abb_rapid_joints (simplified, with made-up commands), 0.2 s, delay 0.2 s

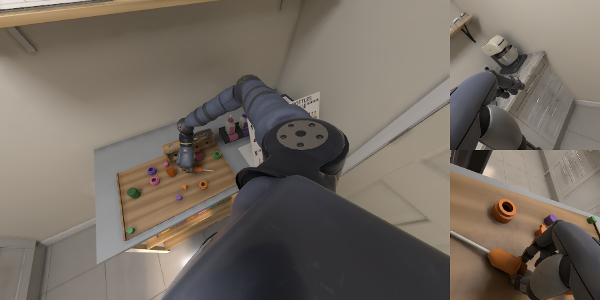R joints 69 48 -109 78 125 -60 -112, 432 -249 31, 0 0 -100, -54 84 0, 8, tips 15 29 125, 16 60 126, 6 43 71, -10 40 62, -21 39 57. L joints 47 110 -46 141 44 -56 78, 429 419 386, 32 11 -94, -88 -32 -34, 96, tips 15 12 123, 21 -106 124, 4 -106 125, -13 -107 122, -28 -104 102. Torso joints 850. Base. Head -54 55. Camera 93 -58 701, 34 -46 -82, -81 -59 0
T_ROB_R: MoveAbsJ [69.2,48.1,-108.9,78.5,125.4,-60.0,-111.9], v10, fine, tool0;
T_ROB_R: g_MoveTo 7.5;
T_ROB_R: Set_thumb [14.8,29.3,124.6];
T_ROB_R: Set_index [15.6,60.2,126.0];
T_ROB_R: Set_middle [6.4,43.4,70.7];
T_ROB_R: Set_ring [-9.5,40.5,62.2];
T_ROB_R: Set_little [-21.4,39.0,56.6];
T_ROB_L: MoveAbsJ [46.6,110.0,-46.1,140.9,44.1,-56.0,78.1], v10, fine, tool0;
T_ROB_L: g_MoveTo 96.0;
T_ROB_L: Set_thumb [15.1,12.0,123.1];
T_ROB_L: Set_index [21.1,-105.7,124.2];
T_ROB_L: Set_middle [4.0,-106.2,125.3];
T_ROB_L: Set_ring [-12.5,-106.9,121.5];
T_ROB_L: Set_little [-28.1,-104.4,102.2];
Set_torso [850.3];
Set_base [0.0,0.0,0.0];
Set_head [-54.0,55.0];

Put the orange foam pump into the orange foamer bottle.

T_ROB_R: MoveAbsJ [73.6,51.6,-108.3,84.6,124.1,-62.3,-107.3], v200, fine, tool0;
T_ROB_R: g_MoveTo 0.0;
T_ROB_R: Set_thumb [15.0,34.6,123.3];
T_ROB_R: Set_index [16.3,55.3,124.7];
T_ROB_R: Set_middle [6.2,43.5,68.3];
T_ROB_R: Set_ring [-10.5,41.7,61.0];
T_ROB_R: Set_little [-21.3,39.7,55.8];
T_ROB_L: MoveAbsJ [46.5,110.1,-46.7,141.0,43.5,-55.8,78.5], v20, fine, tool0;
Set_torso [852.5];
Set_head [-53.9,55.0];
